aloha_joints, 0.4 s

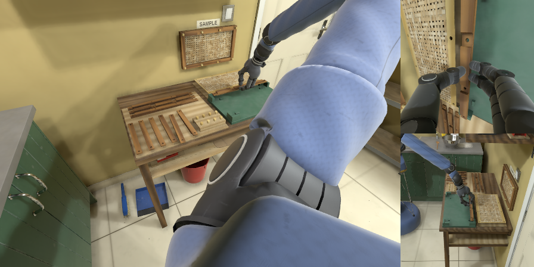R joints 27 125 -74 93 -21 19 -58, 316 -1085 78, 35 -24 -91, -72 55 -42, 5, tips 0 -15 176, 15 13 177, -15 13 177. Torso joints 559. Base. Head -63 42. Camera 89 -84 582, 34 -66 -67, -89 -45 0
[0.467, 2.189, -1.293, 1.616, -0.370, 0.329, -1.014, 0.04, 0.000, -0.015, 0.176, 0.015, 0.013, 0.177, -0.015, 0.013, 0.177, 0.559, 0.000, 0.000, 0.000, -1.098, 0.729]

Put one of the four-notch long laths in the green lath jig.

[0.460, 2.163, -1.305, 1.605, -0.365, 0.318, -1.017, 0.00, 0.000, -0.001, 0.169, 0.015, 0.006, 0.175, -0.015, 0.005, 0.174, 0.559, 0.000, 0.000, 0.000, -1.098, 0.729]
